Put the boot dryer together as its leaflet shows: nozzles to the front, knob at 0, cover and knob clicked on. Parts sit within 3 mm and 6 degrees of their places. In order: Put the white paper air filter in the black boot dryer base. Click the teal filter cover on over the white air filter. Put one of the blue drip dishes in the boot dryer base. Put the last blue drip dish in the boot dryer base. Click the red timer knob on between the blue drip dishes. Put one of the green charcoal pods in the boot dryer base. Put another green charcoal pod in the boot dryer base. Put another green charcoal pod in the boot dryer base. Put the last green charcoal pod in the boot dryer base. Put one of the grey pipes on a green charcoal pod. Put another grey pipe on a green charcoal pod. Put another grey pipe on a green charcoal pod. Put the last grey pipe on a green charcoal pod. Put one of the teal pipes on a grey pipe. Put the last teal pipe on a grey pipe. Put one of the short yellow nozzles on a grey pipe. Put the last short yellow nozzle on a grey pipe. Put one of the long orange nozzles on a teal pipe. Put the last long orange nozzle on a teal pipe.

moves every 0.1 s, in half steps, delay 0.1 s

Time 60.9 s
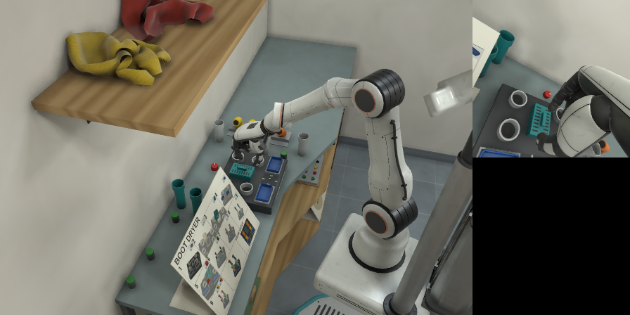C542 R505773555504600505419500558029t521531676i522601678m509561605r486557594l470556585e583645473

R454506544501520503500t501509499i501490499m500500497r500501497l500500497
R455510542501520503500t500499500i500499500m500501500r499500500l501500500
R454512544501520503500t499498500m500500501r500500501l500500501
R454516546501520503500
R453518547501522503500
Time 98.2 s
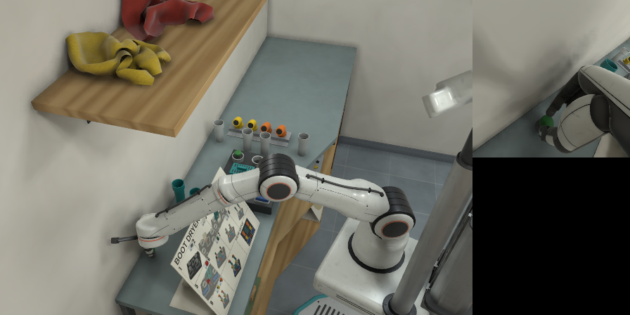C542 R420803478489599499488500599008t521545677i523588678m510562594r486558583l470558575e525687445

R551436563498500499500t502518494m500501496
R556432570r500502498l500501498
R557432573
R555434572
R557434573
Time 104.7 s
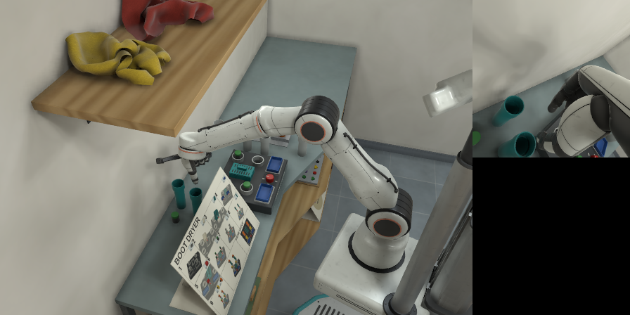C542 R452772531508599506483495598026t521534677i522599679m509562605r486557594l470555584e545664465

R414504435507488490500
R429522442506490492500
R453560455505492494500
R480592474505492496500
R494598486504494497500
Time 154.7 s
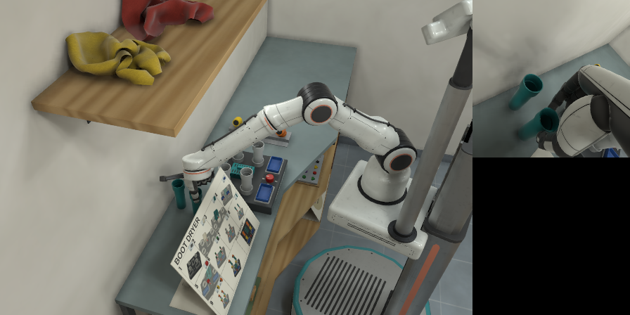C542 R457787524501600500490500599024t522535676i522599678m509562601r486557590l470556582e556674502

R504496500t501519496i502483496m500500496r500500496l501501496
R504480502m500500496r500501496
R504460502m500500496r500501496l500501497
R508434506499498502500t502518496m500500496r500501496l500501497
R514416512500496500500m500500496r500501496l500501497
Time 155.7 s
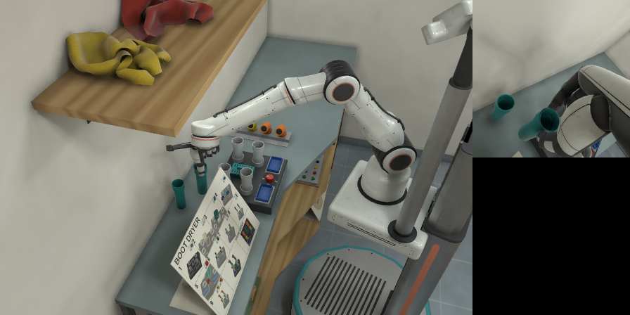C542 R466755533499600500485500599024t521535676i522599678m509564590r485560580l469559573e573656508

R552426552501496498500
R557430554501496498500
R558438557
R556468553501496498500
R550496551
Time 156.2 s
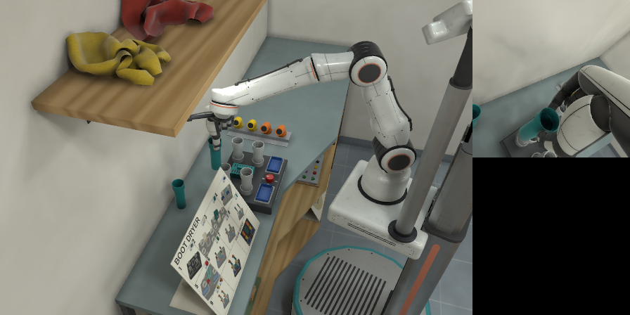C542 R479740546499600500482500598025t521535676i522599678m509564590r485560580l469559572e587647512

R532520530501498498500
R513528514
R504520502
R504506500500500500500
R504498500
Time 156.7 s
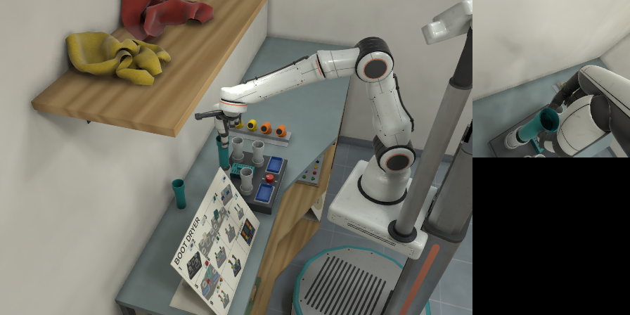C542 R484745551500600500480500598025t521535676i522599678m509564590r485560580l469559572e593645514

hold
R502500501
R503508499502500501500
R505516498
R505522498
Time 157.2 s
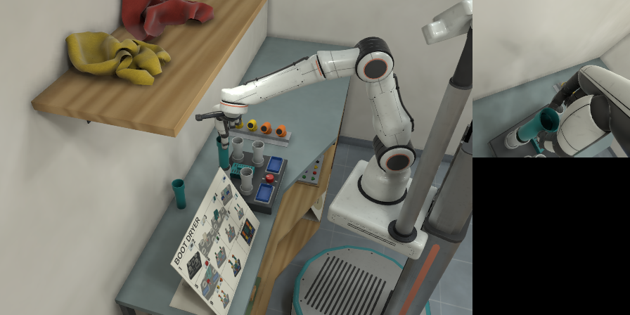C542 R484746551500600501480499598025t521535676i522599678m509564590r485560580l469559572e592645514

R504522500
R504526500
R502526501
R502516501
hold
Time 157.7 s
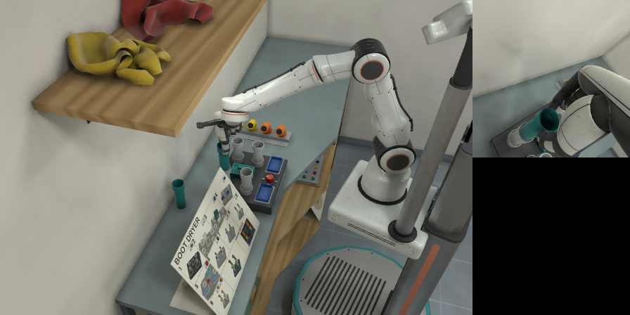C542 R484754551500600501480499598025t521535676i522599678m509564590r485560580l469559572e590646514

hold
hold
Rt502514497i501487497r500501499
Rt501505499i501496499
Rt500499500i500501500r500499500
Ri500501500r500499500
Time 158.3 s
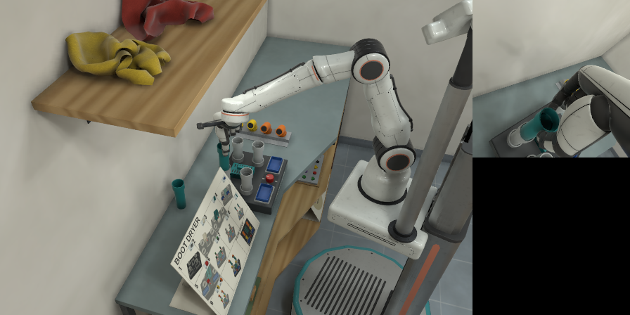C542 R484753551500600501480499598026t522535676i522600678m509564590r486561579l469559572e590646513

Rt500498500i500501500
Rt500498500i500502500
Rt500496500i500503500
Ri500502500m500500501r500500501l500500501
R502494501t500496500i500502500m500499507r500500505l500499502
R503478499t500496500i500502500m500497510r500499505l501497507
R498464499m500498511r500498509l501498505
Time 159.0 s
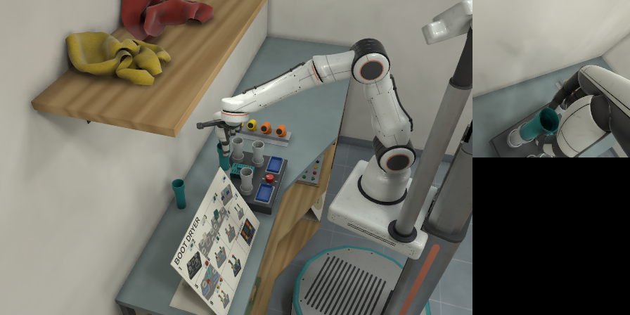C542 R484752551500600501480499598034t521528676i522605678m509562597r486559584l469557576e590646513

R480464492503502499500m500500508l502497505
R455478483504504500500t500497500i499503500r500499506l501498504
R433514477506504501500m500500502l501499504
R422546473508504502500i500502500r500500503
R420560472508504502500m500500501l500501502
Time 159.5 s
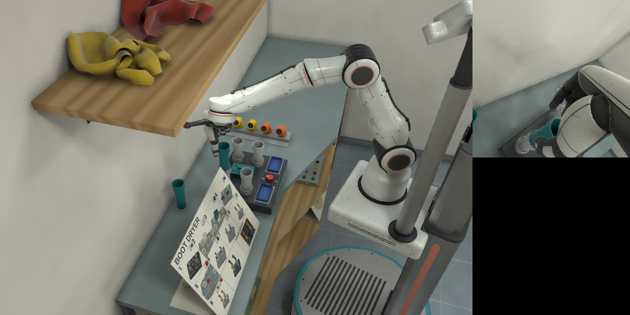C542 R471751547500600505483495598039t521524676i521609678m509562605r486557593l470555583e578652511

R418560471508504502500l500501502
R420560472505506503500
R421562470505506503500
R424558472507504504500
R430552475507502504500
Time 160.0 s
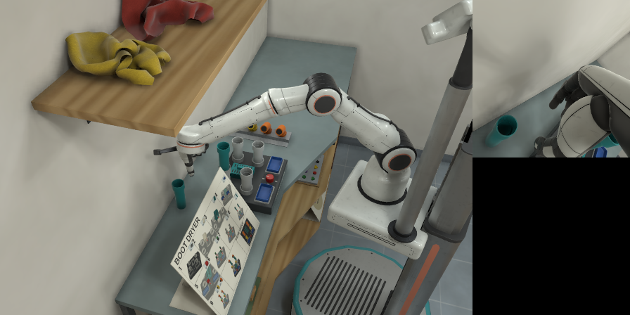C542 R448768539500599512488488599040t521524676i522609678m509562605r486557594l470556585e555674506

R447538481504502505500
R465526489503502504500
R485510494
hold
hold
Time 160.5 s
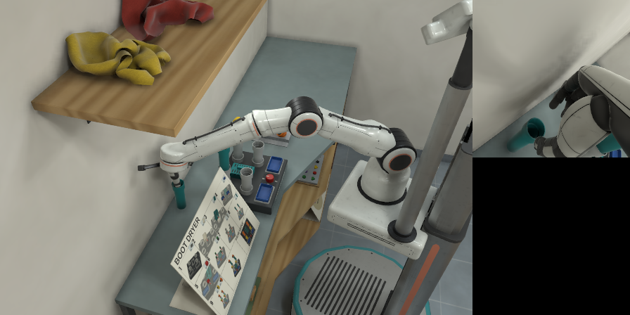C542 R439774536500599515490485598040t521524676i522609678m509562605r486557594l470556585e547686504

hold
R500514500
R500532500
R500542500
R502538501
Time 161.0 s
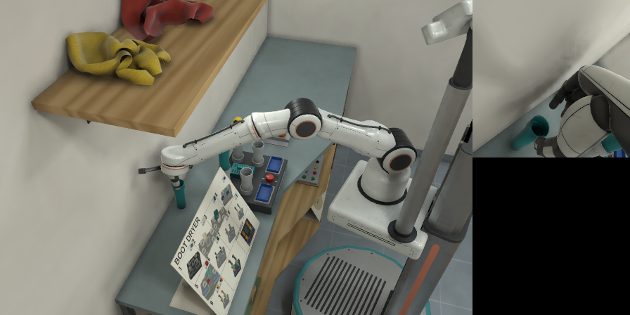C542 R439780536499599514490486598040t521524676i522609678m509562605r486557594l470556585e546689503

R502532501
R504528502t500504500i500498500
R504518502t500509500i500492500
Rt500513500i500489500
R503500499i500489500
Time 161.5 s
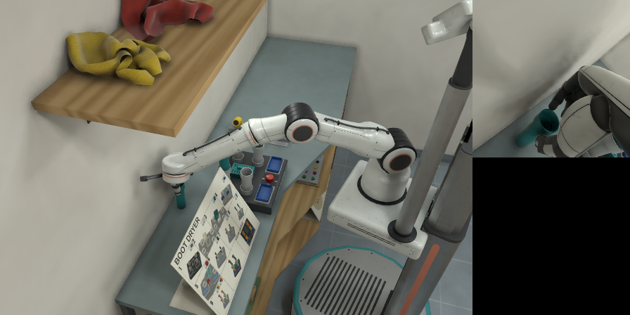C542 R439787536499599514490486598031t521530677i522603678m509562605r486557594l470556585e545692503

Rt500503499i500497499m500500499r500500499l500500499
Rt501509498i501491498m500500496r500500496l500500497
Rt502517496i502485496m500499495l501501496
Ri502484497m500500495r500500496l501501496
Rt501518496i502483496m500500495r500500496l501501496
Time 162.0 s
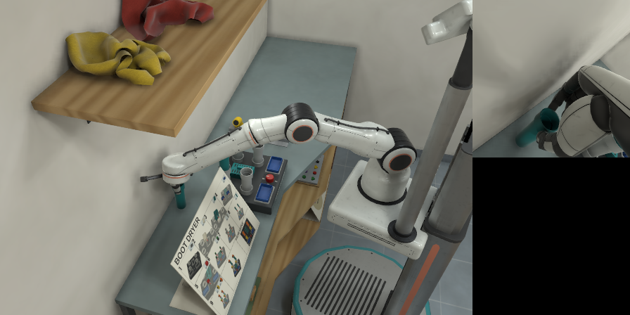C542 R439787536499599514490486598024t522535676i522599677m509561600r486557590l470557581e545692503

R504494502m500500496r500500496l501501497
R504478502500498500500m500500496r500501496l501501497
R504456502500496500500m500500496r500501496l500501497
R510428507500492500500m500500496r500501496l500501497
R518410514500490500500m500501496r499501496l500501497
